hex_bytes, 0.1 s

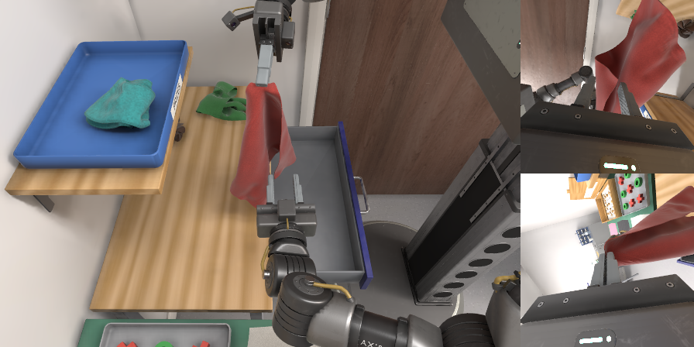R -5 376 497, -14 41 -90, 6 91 40, 2. L 34 578 428, -1 3 100, -100 0 -1, 41. Base. Camera 1557, -2 79 61, 100 2 0

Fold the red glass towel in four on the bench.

800800800800800800FFF7FF7F78468008008009FD800800800
